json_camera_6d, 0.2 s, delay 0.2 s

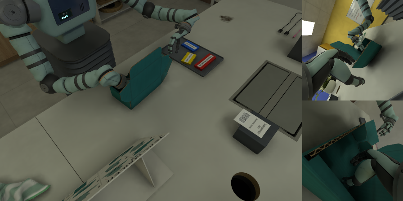R -75 -32 919, 29 74 60, 67 -61 43, 46, tips 12 10 104, 18 68 105, 4 68 105. L 117 -257 980, -13 92 36, 60 -21 77, 52, tips 13 -6 105, 18 -70 105, 3 -72 105. Base. Camera 1470, -3 -61 -79
{"right": {"position": [-0.075, -0.032, 0.919], "rotation": [-0.686, -0.276, 0.673, 0.666, -0.610, 0.429], "gripper": 0.046, "thumb": [0.012, 0.010, 0.104], "index": [0.018, 0.068, 0.105], "middle": [0.004, 0.068, 0.105]}, "left": {"position": [0.117, -0.257, 0.980], "rotation": [-0.789, -0.319, 0.525, 0.599, -0.214, 0.771], "gripper": 0.052, "thumb": [0.013, -0.006, 0.105], "index": [0.018, -0.070, 0.105], "middle": [0.003, -0.072, 0.105]}, "base": [0.000, 0.000, 0.000]}

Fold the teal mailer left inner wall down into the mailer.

{"right": {"position": [-0.075, -0.026, 0.926], "rotation": [-0.695, -0.272, 0.665, 0.664, -0.596, 0.451], "gripper": 0.049, "thumb": [0.012, 0.010, 0.104], "index": [0.023, 0.075, 0.106], "middle": [0.004, 0.069, 0.105]}, "left": {"position": [0.108, -0.222, 0.994], "rotation": [-0.793, -0.326, 0.515, 0.589, -0.194, 0.784], "gripper": 0.038, "thumb": [0.013, -0.015, 0.104], "index": [0.018, -0.066, 0.105], "middle": [0.003, -0.070, 0.105]}, "base": [0.000, 0.000, 0.000]}
